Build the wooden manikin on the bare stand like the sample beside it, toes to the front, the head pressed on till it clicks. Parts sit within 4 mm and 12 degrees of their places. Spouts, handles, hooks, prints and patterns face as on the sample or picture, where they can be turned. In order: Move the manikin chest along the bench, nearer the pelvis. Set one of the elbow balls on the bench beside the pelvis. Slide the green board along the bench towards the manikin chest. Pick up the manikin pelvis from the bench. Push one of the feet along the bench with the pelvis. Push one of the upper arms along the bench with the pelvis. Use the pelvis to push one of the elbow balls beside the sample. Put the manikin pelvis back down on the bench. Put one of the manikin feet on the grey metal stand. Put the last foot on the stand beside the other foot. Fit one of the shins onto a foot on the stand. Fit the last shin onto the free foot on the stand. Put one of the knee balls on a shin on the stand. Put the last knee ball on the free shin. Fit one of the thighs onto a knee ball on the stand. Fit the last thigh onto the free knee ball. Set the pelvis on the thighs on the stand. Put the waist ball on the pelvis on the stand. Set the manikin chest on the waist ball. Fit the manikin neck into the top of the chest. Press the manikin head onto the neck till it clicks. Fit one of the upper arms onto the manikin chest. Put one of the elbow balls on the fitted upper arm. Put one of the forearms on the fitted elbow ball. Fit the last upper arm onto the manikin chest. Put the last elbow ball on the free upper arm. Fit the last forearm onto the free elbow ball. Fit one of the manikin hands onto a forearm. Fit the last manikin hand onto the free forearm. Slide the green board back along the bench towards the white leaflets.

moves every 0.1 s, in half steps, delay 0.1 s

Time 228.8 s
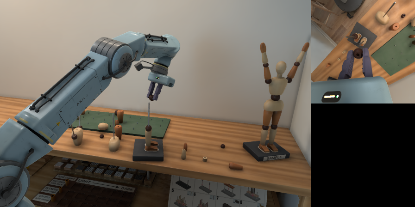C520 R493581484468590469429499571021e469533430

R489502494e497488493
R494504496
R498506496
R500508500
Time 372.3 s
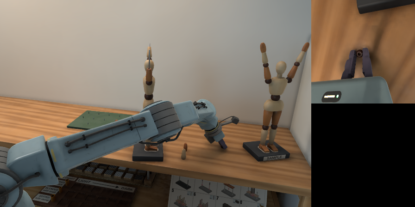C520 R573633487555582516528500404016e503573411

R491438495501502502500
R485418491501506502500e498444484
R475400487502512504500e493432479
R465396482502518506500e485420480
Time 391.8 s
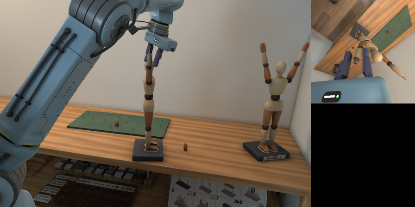C520 R491541460472596506428475565028e472505385

R524482521
R531472528
R523464534
R500458532
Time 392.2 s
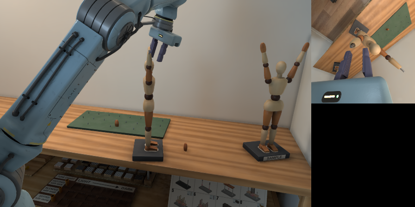C520 R496537464472596506428475565028e474509392

R467462535
R440480542
R424504553e481498521
R420524563
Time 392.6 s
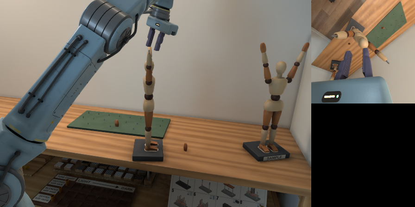C520 R491530472472596506428475565028e470511402

R428542571
R433554573
R442562574500504500500
R451568574500508500500
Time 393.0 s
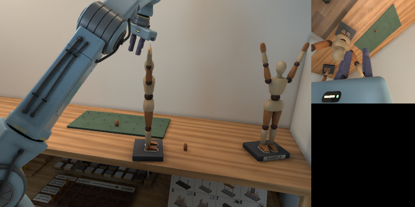C520 R475538487472596506428475565028e467513410

R457572574497516499500
R461578572494528496500e492542555
R467582572491538495500
R472584568490544496500
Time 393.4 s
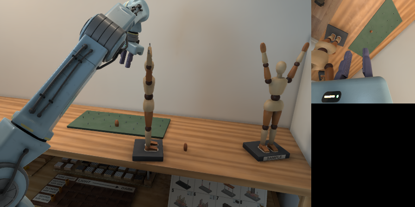C520 R465554503474596507437478574028e465521421

R475586565490546496500
R477590564488546498500
R479594560489546500500
R482598557489548500500
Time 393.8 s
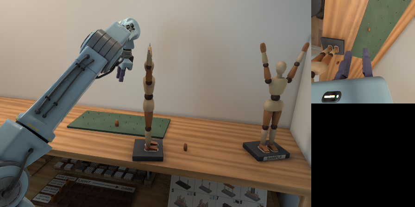C520 R459572517479597506464486592028e461532434

R486598549489548500500
R488602544487546501500
R491604536490542502500e493574540
R494602526493534503500
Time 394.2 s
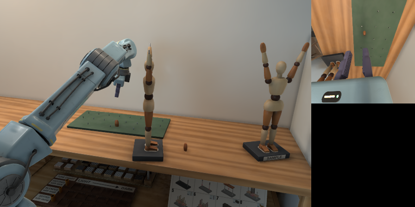C520 R456594528480598504499495600028e456547446

R498590516494524502500
R496574510498512501500
R498554505500504500500
R501534502
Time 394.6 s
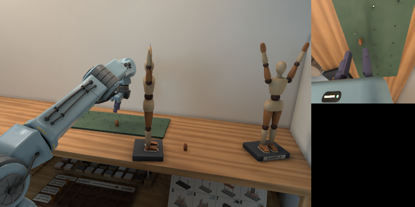C520 R455614533479598504518500598028e456559450

R500522500
R500514500500500500500
R502508499
hold
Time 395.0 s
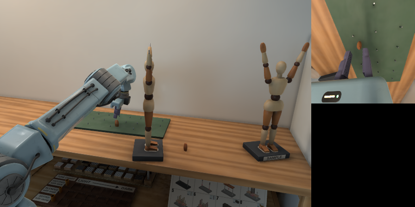C520 R455619533479598504518500598028e456562451

hold
hold
hold
R498510501500500500497
R497524499
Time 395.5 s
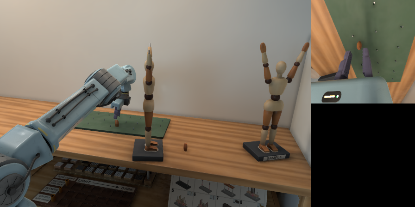C520 R455620533479598504518500598028e457562451

R497538497
R498542496
R500536496
R500524496
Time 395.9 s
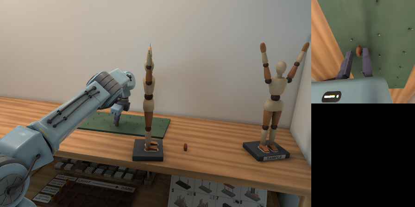C520 R454628533479598504518500598025e458564451

R500512496
R498508496
hold
hold
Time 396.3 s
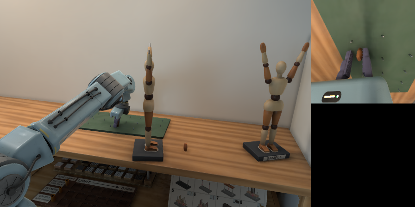C520 R454631532479598504518500598025e459565450

hold
R500500500500500500484
hold
hold
hold
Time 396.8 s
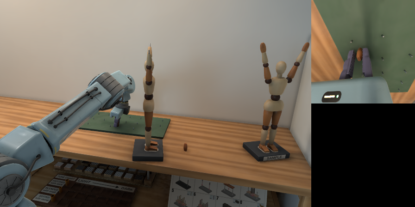C520 R454631532479598504518500598014e459565450

hold
R500500500500500500495
R500498500500500500504
R502484499
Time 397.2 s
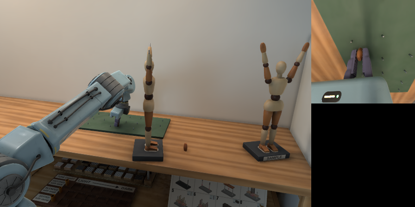C520 R454631532479598504518500598012e459565450

R501464497e506484493
R502438490500496500500
R508418482499492498500
R514402471498484496500
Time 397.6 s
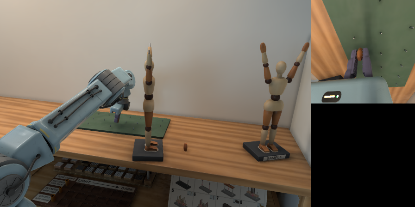C520 R455623531479598504517500599012e460560449

R520398459498476496500
R522398450500466494500
R525400444501458491500
R525400440501452491500e512428450
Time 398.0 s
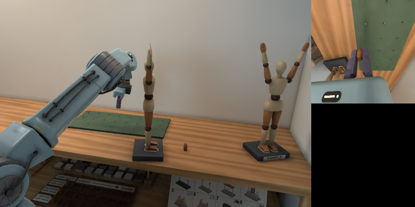C520 R458602522483598501500499600012e461544442

R527404439501450491500e511432448
R529408438502450490500e505430444
R530406436502448490500e503430438
R531408433502448490500e503434434
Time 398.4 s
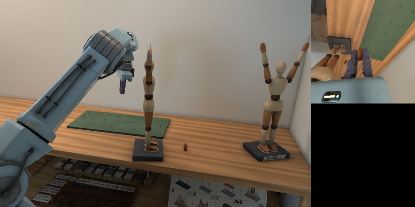C520 R464581509491600497464499593012e463528430

R532410435505448491500e502438432
R531410433506450493500
R531412433506450493500
R533414432506450493500
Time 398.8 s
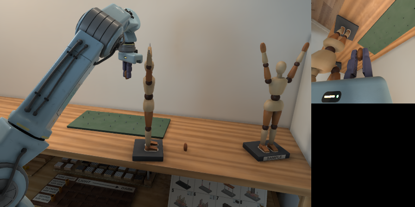C520 R471561494498600499431499572012e464515415

R532414431508450494500
R532416431509450496500
R533418432508452494500e495466431
R533420432507452497500
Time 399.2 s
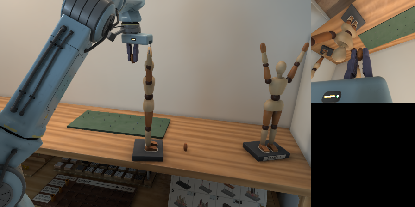C520 R478542480502600505409500542012e462504398

R533424432508456499500
R533428432508464499500
R536434429506470498500
R534450436502478499500
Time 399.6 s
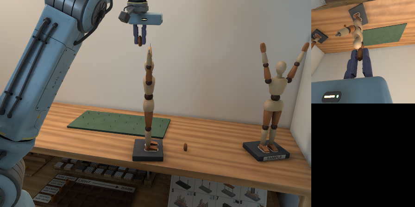C520 R484526465502599512401500511012e460498385

R530474451501488502500
R522506474501494502500
R515530494
R507536506500498500500e513504490
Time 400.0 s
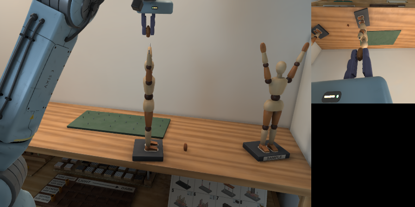C520 R491520454500599513400500500012e458496378

R501528508e512504493
R500518506
R500512504
R501506502
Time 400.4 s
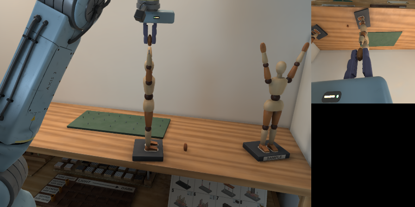C520 R492526455500599513400500499012e461496377

hold
hold
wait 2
R498502494501498497500
R497504488501494497500
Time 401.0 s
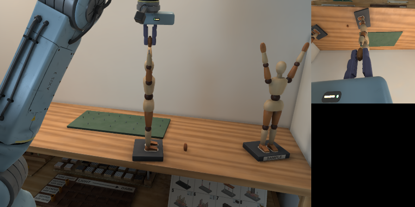C520 R492527456500599513400500499012e461497377

R497504486499494498500
R500506494499496498500
R499506498
R499506498
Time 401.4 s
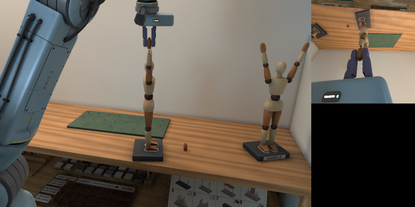C520 R491528454501599513400502495012e459495374

R500508500
R501508502
R500510504
R500510504
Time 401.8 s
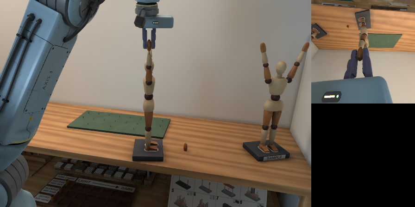C520 R491530454501599513400502495012e459495374

hold
R501502502
hold
hold
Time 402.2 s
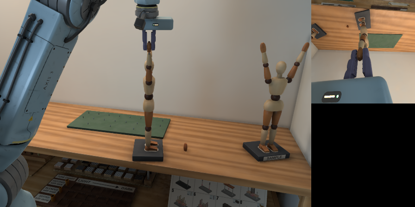C520 R491531454501599513400502495012e460496374

R500504500
R501510502
R499510503
R499508503
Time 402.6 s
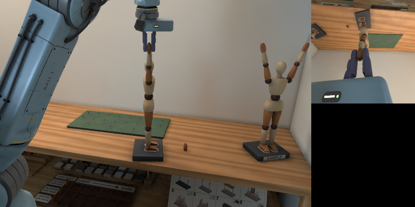C520 R491532455501599513400502495012e460496374

hold
hold
hold
R500500500500498500512
hold
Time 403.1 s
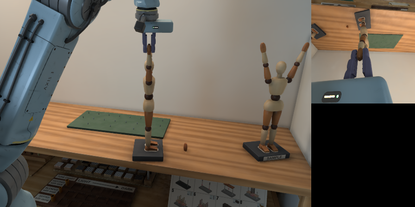C520 R491533455501599513400502495012e460496374

R500500500500500500500
hold
hold
R497498499
